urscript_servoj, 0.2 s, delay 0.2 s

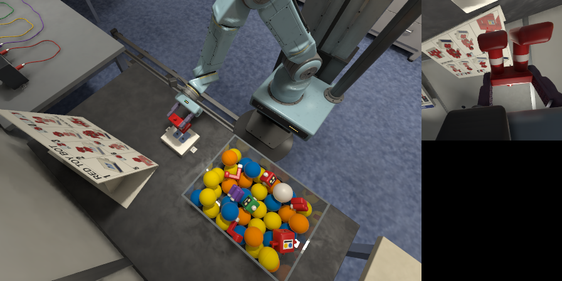R joints 33 34 -5 131 -19 -73 -143, 544 -238 142, 95 -4 -30, 6 100 6, 55. Torso joints 459. Base. Camera 747 112 763, -32 -26 -91, -64 77 1
servoj([0.5809, 0.5872, -0.0904, 2.2902, -0.3374, -1.2769, -2.5024])
rq_move(61)
set_torso([0.459])
set_base([0.000, 0.000, 0.0000])

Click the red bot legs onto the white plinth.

servoj([0.6037, 0.7248, -0.0424, 2.2769, -0.2068, -1.5364, -2.6256])
rq_move(94)
